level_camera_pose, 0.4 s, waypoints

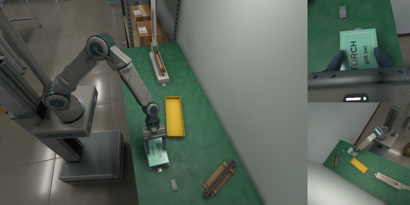R 16 832 328, 13 78 -62, -98 0 -21, 74. Base. Camera 888, 0 79 61, 100 0 0
R504708332513578438402500479074 B500500500

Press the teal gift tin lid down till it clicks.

R505709332
